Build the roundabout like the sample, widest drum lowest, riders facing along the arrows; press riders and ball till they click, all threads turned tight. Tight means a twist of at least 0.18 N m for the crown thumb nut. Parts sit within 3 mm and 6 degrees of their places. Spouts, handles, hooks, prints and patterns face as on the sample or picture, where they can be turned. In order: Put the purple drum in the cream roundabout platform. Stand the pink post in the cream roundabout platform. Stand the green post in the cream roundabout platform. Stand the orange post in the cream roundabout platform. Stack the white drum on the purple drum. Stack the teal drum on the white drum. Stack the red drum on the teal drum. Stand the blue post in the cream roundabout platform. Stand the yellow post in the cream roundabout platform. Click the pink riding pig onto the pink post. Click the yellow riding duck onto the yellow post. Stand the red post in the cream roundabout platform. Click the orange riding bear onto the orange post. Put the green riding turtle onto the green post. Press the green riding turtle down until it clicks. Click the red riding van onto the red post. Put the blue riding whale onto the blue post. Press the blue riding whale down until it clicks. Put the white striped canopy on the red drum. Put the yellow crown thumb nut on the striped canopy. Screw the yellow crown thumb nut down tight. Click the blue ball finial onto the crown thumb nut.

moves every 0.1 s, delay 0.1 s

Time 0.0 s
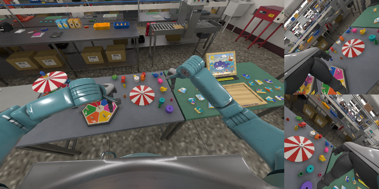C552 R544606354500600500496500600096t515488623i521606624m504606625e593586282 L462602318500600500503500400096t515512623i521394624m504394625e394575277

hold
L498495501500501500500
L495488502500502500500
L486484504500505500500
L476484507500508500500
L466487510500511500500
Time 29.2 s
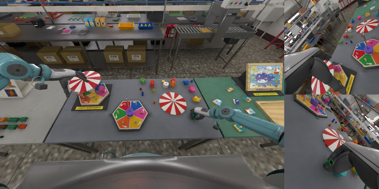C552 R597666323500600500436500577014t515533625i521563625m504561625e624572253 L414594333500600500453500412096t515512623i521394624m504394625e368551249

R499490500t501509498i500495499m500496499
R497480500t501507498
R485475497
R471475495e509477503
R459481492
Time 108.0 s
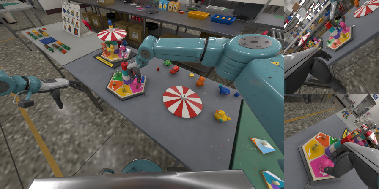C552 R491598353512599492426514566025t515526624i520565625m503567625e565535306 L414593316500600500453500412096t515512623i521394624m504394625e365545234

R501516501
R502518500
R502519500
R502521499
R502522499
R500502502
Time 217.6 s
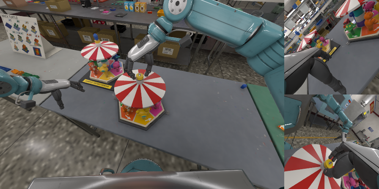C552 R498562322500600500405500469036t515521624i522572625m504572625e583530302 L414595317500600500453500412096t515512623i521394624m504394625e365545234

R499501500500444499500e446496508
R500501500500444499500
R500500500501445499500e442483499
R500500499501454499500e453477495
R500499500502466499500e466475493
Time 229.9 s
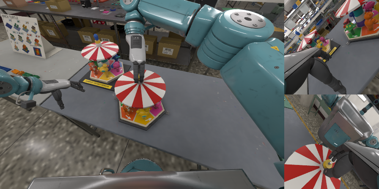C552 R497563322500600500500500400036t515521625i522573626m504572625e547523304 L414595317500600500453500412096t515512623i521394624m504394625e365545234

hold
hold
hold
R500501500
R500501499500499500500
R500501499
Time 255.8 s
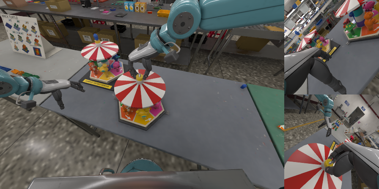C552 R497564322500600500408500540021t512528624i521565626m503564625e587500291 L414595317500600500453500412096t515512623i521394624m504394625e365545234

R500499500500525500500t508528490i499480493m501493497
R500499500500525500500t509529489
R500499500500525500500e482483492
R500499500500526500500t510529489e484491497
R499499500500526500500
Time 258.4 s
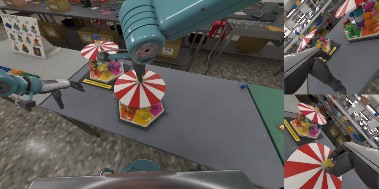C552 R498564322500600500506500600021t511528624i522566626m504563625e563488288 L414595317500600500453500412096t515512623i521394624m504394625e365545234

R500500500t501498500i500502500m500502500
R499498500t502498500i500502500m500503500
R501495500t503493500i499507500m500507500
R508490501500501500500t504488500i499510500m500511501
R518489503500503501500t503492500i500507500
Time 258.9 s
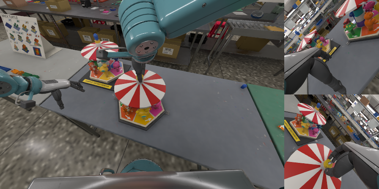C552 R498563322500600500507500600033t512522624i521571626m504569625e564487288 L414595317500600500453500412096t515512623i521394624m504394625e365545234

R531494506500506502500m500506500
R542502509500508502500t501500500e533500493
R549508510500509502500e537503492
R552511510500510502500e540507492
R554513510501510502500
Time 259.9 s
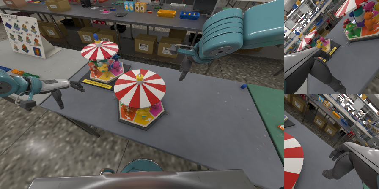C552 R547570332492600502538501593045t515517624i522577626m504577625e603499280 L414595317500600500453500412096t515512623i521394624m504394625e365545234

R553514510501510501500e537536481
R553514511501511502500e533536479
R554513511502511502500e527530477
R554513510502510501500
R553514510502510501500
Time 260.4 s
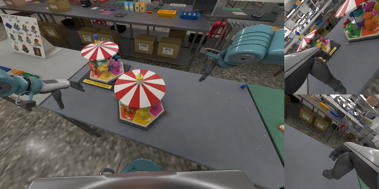C552 R576578338490599506555500584045t515517624i522577626m504577625e622518269 L414595317500600500453500412096t515512623i521394624m504394625e365545234

R553514510501510501500
R553513511501510502500
R553514510502510502500
R554514510502510501500
R553513510502510501500
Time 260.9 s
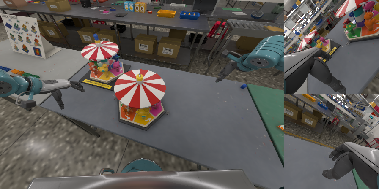C552 R605585344488599511569501572045t515517624i522577626m504577625e630528258 L414595317500600500453500412096t515512623i521394624m504394625e365545234

R553513510502511501500
R553513510502511501500
R553514510502510501500
R553514511502510501500
R553513511503510501500
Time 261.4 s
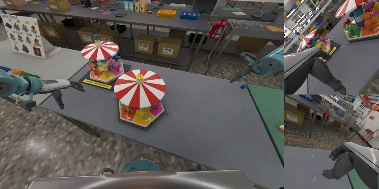C552 R634593349488598516582501557045t515517624i522577626m504577625e631532256 L414595317500600500453500412096t515512623i521394624m504394625e365545234

R552514510503510500500
R552515510502510500500
R550516511502510501500
R543518510503509501500
R535520507502508500500
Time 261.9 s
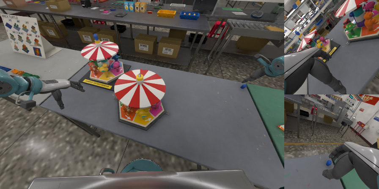C552 R662601355489597522591501541045t515517624i522577626m504577625e628535264 L414595317500600500453500412096t515512623i521394624m504394625e365545234

R522519505502506500500
R510516504501504499500
R503509502
hold
hold
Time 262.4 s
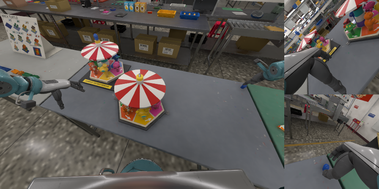C552 R671608357491597524594500534045t515517624i522577626m504577625e622541273 L414595317500600500453500412096t515512623i521394624m504394625e365545234

R500509500t500502500i499498500m500499500
R500517500t500506500i499494500m500495500
R500516500
R499510501t500505500i500494500m500495500
R499505500t500504500i500494500m500495500
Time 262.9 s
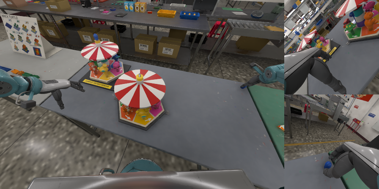C552 R671614357491597524594500534035t515521624i521571626m504572625e621544274 L414595317500600500453500412096t515512623i521394624m504394625e365545234

R500502500t500504500i500494500m500495500
Rt500504500i500493500m500495500
Rt500505500i500493500m500495500
Rt500505500i500493500m500495501
Rt500505500i500493499m500495500
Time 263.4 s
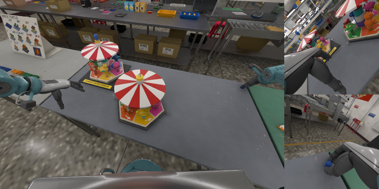C552 R671615357491597524594500534021t515527625i521562626m504565625e621545275 L414595317500600500453500412096t515512623i521394624m504394625e365545234

Rt500500499i500498499m500495500
Rt500500499m500494499
R499499500m500495500
R495491499500498501500t500503500i500498500m501500500e505488494
R489482498500496501500t501509498i500495498m500500499
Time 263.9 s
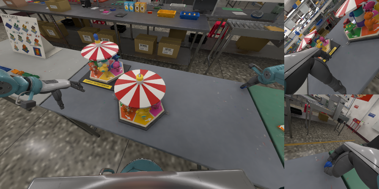C552 R670614357491597524594500534018t515526624i521560625m504559626e621545275 L414595317500600500453500412096t515512623i521394624m504394625e365545234

R478477495500493500500t501515496i500491497m500498498
R466477493500491500500t501518495i499489496m500495497
R457477491500488500500t501514496i499490497
R451478490500486500500t502515496i499489496
R448479490500486501500
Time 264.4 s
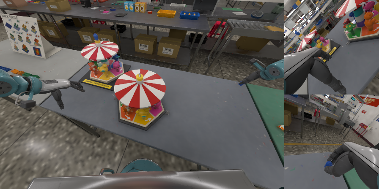C552 R654602353488597523587500549015t515529624i521559625m504559625e629535262 L414595317500600500453500412096t515512623i521394624m504394625e365545234

R448479490500486501500
R448480490500486501500
R447481490499486500500
R447480490499486500500
R447480490499486501500
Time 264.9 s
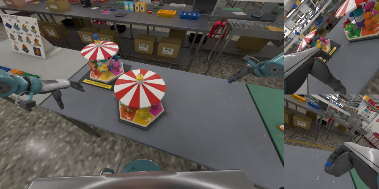C552 R625591348483597519572499570015t515528624i521559625m504559625e633535251 L414595317500600500453500412096t515512623i521394624m504394625e365545234

R448481490499486501500
R448481490500486501500e500493503
R448481491500486500500e499491506
R448480490500486500500e497491509
R447481490499486501500e497491511
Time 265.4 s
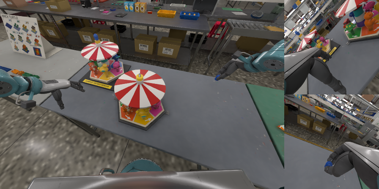C552 R597581342478597514551499586015t515528624i521559625m504559625e633532251 L414595317500600500453500412096t515512623i521394624m504394625e365545234

R448480490499486501500e494489514
R448480490500486500500t501514497i499491497m500496499e492486517
R448480491500486500500t501512497i500492497
R448481491499486501500m501497499
R447481490499486501500t501513496m501496498
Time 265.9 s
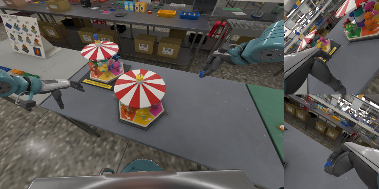C552 R568570336475597507528500596016t515528624i521559625m504559625e629526259 L414595317500600500453500412096t515512623i521394624m504394625e365545234

R448481490500486500500t502515496i499490497e483479523
R448480490500486500500t502516496m500495498
R448480490500486501500
R447480490500486501500
R447482490500486501500e471479524
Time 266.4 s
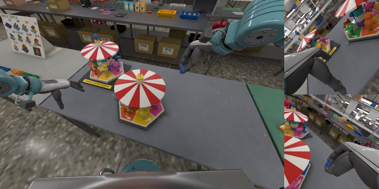C552 R540559330474597500502500600015t515529624i522559626m504560625e620515272 L414594316500600500453500412096t515512623i521394624m504394625e365545234

R447484490500487500500e469479523
R446487490500487500500e468483523
R446491490500486501500t502513496e465486522
R450496491500487501500t502515496i499489496
R456499492500489501500
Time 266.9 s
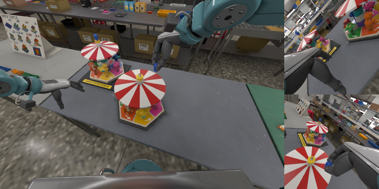C552 R511552325475597494476500597015t515529624i522559626m504560625e602505284 L414595317500600500453500412096t515512623i521394624m504394625e365545234

R467501494500492501500t501510497i499492497m500497498
R478502496500495500500
R489502498500497500500m500497499
hold
hold
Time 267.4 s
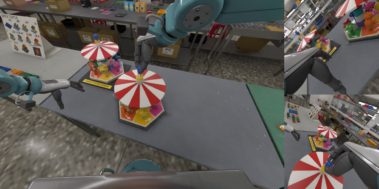C552 R498553322476597491466501594016t515528624i521559625m504559625e591504291 L414595317500600500453500412096t515512623i521394624m504394625e365545234

hold
hold
Rt502513496i499491497m501496498
R499501500t502519494i499488495m501494497
R498502500501500500500t502520494i499487495
R499503500t502520494i499486495m500493498
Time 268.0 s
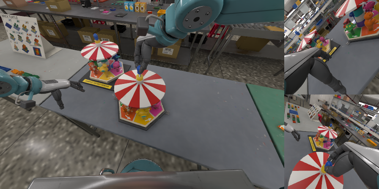C552 R497553322476597491466500594015t515529624i521559625m504559625e591504291 L414595317500600500453500412096t515512623i521394624m504394625e365545234

R500505500
R500506500
R500506500
R500507500
R501508500t502523493i499485494m501493497
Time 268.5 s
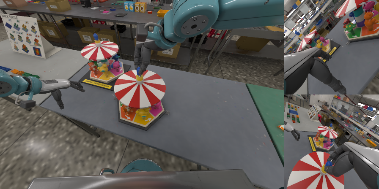C552 R497555323476597492465499594015t515529624i521559625m504559625e590505292 L414595317500600500453500412096t515512623i521394624m504394625e365545234

R501510499t503526491i499483493m501492496
R500507499t503528490i499481492m501491496
R500508498t503528489e499499500
R500511498
R500512498m500491496
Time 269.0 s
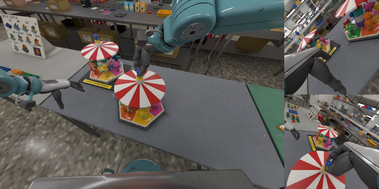C552 R497557323475597492466499594014t516530624i524558625m504559625e590505292 L414595317500600500453500412096t515512623i521394624m504394625e365545234

R500513499
R500514498
R500516498
R500517498
R500518498
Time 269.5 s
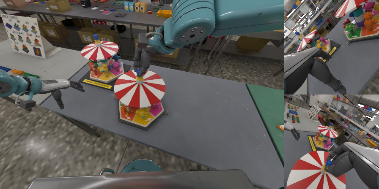C552 R497558323474596493466498594013t516531623i525558625m504559625e591505292 L414595317500600500453500412096t515512623i521394624m504394625e365545234

R500519498
R500520498
R499501502500500500500
R499500501499500499500
R499502501
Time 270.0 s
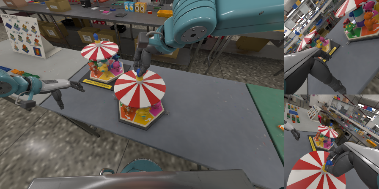C552 R497557322474596493466498594013t516531623i525559626m504559625e591505292 L414595316500600500453500412096t515512623i521394624m504394625e365545234

hold
hold
hold
R499500500499500499500
R499498500
Rt502524492i495484493m501491496
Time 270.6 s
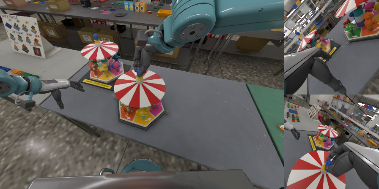C552 R497557322476597491466500594013t516531623i525559626m503559625e590505292 L414594317500600500453500412096t515512623i521394624m504394625e365545234

hold
Rt503527490i496482492m501490495
Ri498480492 L500501500
R501499500t503520493i499485494m501492496
Rt501507498i500495498m501497499
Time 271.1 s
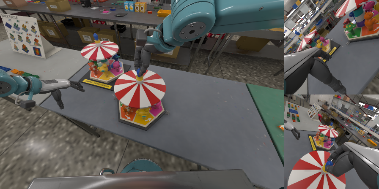C552 R497557322476597491466500594014t514531624i521560626m503560626e590505292 L414595317500600500453500412096t515512623i521394624m504394625e365545234

R501500500t500499500i501500500m500501500
Rt500498500i500501500m500501500
R500499500t500498500i499501500m500502500
R500498500t500498500i499502500m500502500 L500500500
R501496500t500495500i500506499m500507499
R503490498t500490500i500513499m501512499
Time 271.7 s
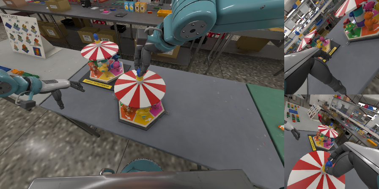C552 R497556322476597492466500594021t515528624i521564626m503563626e590505292 L414595317500600500453500412096t515512623i521394624m504394625e365545234

R506484495t500486500i500515499m501515499
R510480489t501487501i500514500m501514500
R514477482t501492500i500508500
R518475474m500504500e517486480
R520473469t500499500
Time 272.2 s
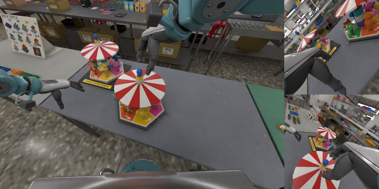C552 R502546316476597492466499594054t515512624i521581625m504582625e595502287 L414595317500600500453500412096t515512623i521394624m504394625e365545234

R521474467
R521476467
R519479470
R515483474
R511488482
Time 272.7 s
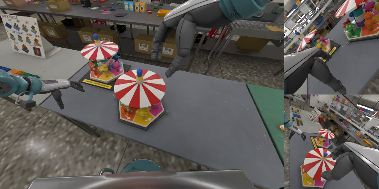C552 R513533299475597492466499594055t515511624i521582625m504582625e606497275 L414595317500600500453500412096t515512623i521394624m504394625e365545234

R507491488
R504495494
hold
hold
hold
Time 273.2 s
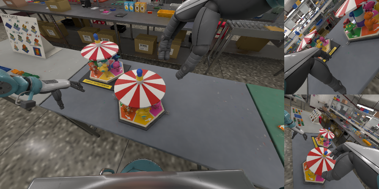C552 R516530295476597492466499594055t515511624i521582625m504582625e609496271 L414595317500600500453500412096t515512623i521394624m504394625e365545234

hold
hold
hold
hold
hold
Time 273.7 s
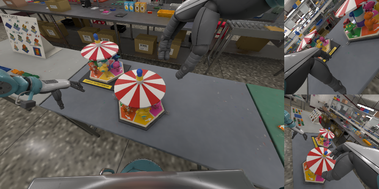C552 R516530295476597492466500594055t515511624i521582625m504582625e609496271 L414595317500600500453500412096t515512623i521394624m504394625e365545234

hold
hold
hold
hold
hold
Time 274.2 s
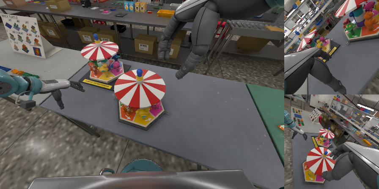C552 R516530295476597492466500594055t515511624i521582625m504582625e609496271 L414595317500600500453500412096t515512623i521394624m504394625e365545234

done
